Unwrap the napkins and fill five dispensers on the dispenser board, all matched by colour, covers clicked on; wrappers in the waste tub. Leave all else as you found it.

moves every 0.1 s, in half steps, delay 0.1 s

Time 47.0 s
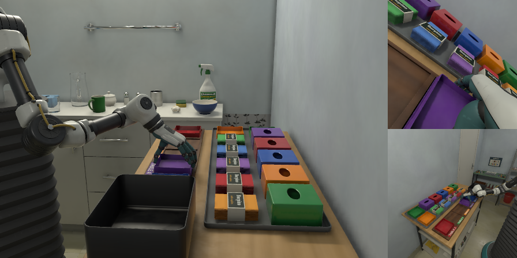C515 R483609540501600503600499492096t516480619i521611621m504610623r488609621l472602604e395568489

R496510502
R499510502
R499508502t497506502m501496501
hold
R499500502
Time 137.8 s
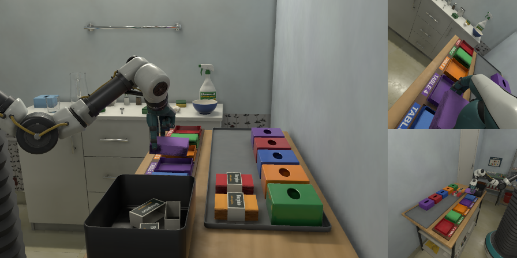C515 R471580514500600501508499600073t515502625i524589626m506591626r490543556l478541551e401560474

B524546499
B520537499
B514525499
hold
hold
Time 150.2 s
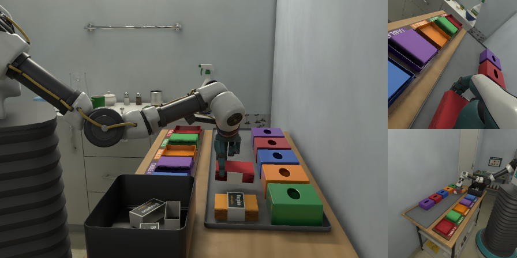C515 R519596504500600500508500600074t515500625i524589625m506590625r490540561l479540555e443556466

R473418475502512501500r500501497l500501498
R451442451502524501500l500501498
R431464430500532500500r500501498
R422474419500536500500l500501499
R419476417502538501500r500501499
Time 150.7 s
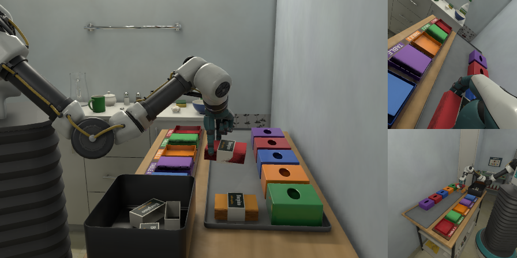C515 R511578494501600500523500597074t515500625i524589625m506590625r490541557l478541552e437561452

R423478422502538501500r500502499
R427480429501536503500
R440484443501528503500
R451486455500522500500
R469490474500514500500
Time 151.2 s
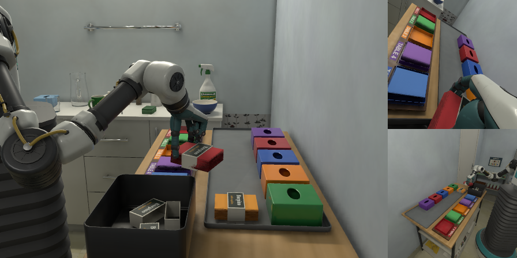C515 R492574475500600500552499586074t515500625i524589625m506590625r490543556l478542551e420555411

hold
hold
hold
R501498503
hold
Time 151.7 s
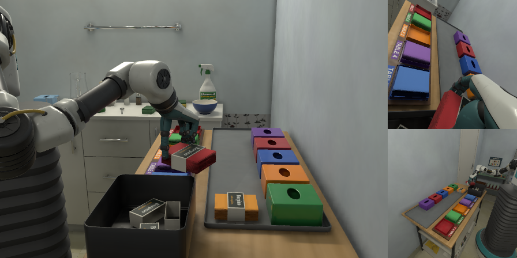C515 R488573471500600501557499582074t515500625i524589625m506590625r490543556l478542551e417544399

hold
hold
hold
B494499500
B482497500
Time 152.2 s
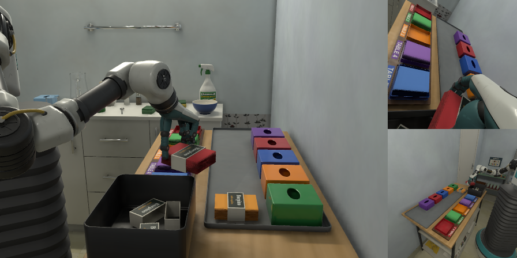C515 R488573471500600500557499582074t515500625i524589625m506590625r490543556l478542551e417544399

B467495500
B454493500
R487492494 B444491500
B440490500
B439490500
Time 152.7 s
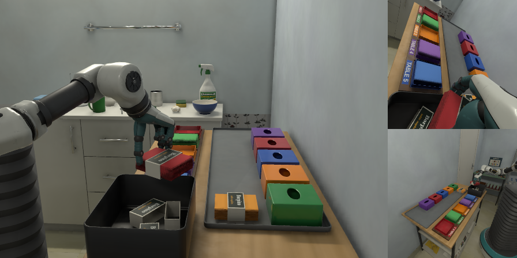C515 R470573459500600500557500582074t515500625i524589625m506590625r490543556l478542551e402542387

B444491500
B451492500
B462494500
B475496500
B489498500
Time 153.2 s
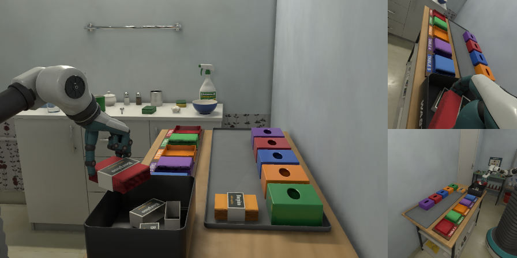C515 R448572444501600501557499582074t515500625i524589625m506590625r490543556l478542551e380545374

hold
hold
hold
hold
hold
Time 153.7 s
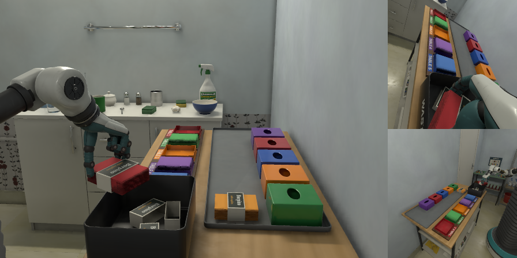C515 R449573445500600500557500582074t515500625i524589625m506590625r490543556l478542551e377544372

hold
hold
hold
hold
R502498504507500512500
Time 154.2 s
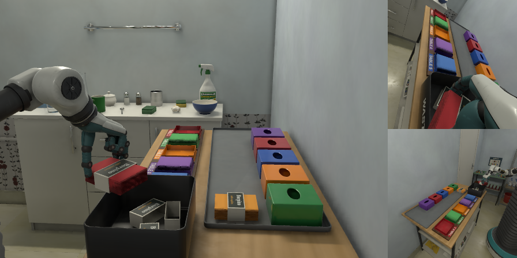C515 R448573444500600500557499582074t515500625i524589625m506590625r490543556l478542551e377544372

R505498503515500524500
R509498501523500534500
R509498501528502541500
R507500500529502543500
R507500500529500543500
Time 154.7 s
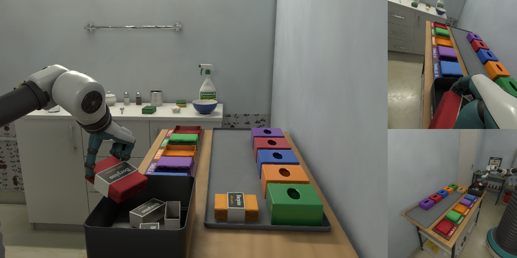C515 R449573445475595518558500582074t515500625i524589625m506590625r490543556l478542551e381542373

R506500499529500543500
R504500501530500542500
R503500499524500533500
R500500500517500526500
R497498501507500514500
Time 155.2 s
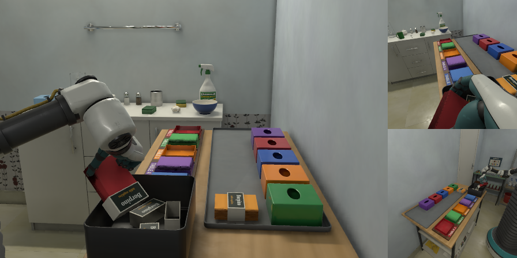C515 R449573445445574539557500582074t515500625i524589625m506590625r490543556l478542551e387546380

hold
R499496502500500500500
hold
hold
hold
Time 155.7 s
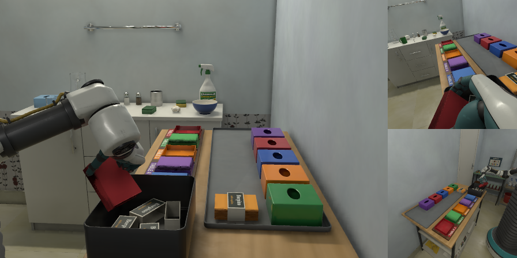C515 R449573445442571540557500582074t515500625i524589625m506590625r490543556l478542551e388547382

R496496502489500483500
R494494506478500468500
R495492511470498456500
R503496521470494451500
R523504542475486452500
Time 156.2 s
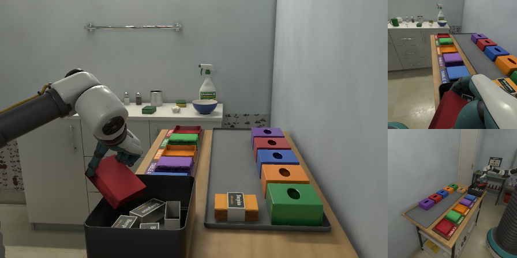C515 R450573446460588527557500582074t515500625i524589625m506590625r490543556l478542551e385546379

R543512562481478461500
R559518578483472464500
R566522588483468464500
R560520586483468467500
R548516573486472474500
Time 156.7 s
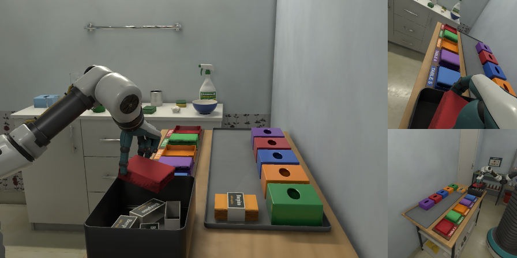C515 R464578462489599506537498593074t515500625i524589625m506590625r490543556l478542551e392562409

R531508547491480482500
R513502521
R502498504499498494500
hold
hold
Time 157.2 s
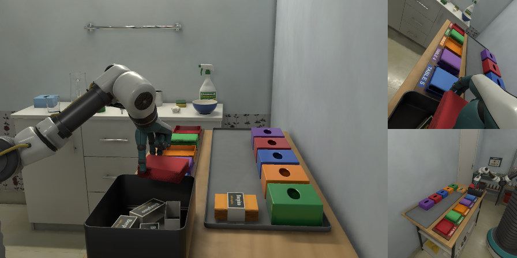C515 R470580470500600500526500597074t515500625i524589625m506590625r490543556l478542551e396562428

R496496502
B501502500
B504506501
B509512502
B513518504
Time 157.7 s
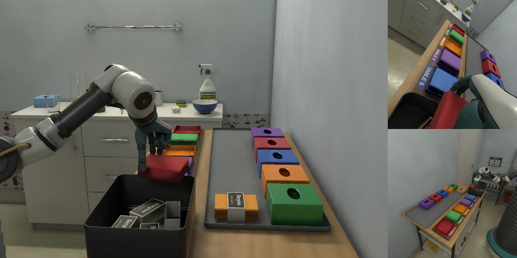C515 R470580471500600500526500597074t515500625i524589625m506590625r490543556l478542551e396563429

B518525505
B521531507
B526537508
B529541509
B532546509
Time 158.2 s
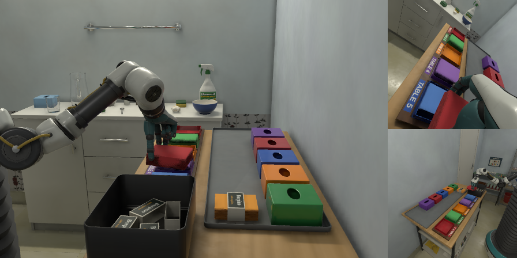C515 R473580493500600500524500597074t515500625i524589625m506590625r490543556l478542551e400563447

B534550510
B537553511
B539557512
B540559512
B542561513
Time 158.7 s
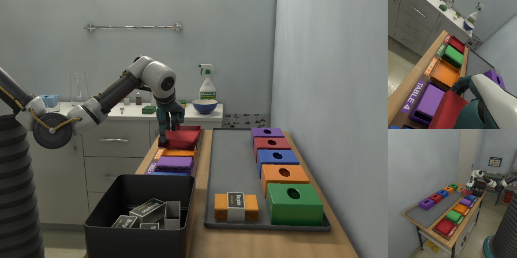C515 R478580532500600500520500598074t515500625i524589625m506590625r490543556l478542551e406563481

B543562513
B543562513
B543562513
R497496498500500500500 B543562513
B541560512
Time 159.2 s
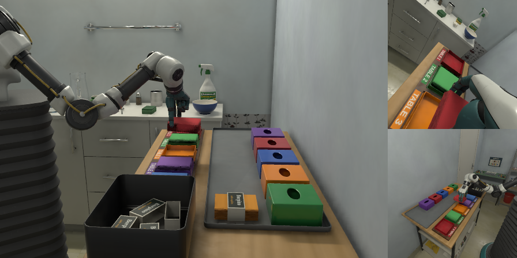C515 R481580578500600500515500599074t515500625i524589625m506590625r490543556l478542551e411563524

B539558512
B537554512
B536551511
B533547510
B530543509
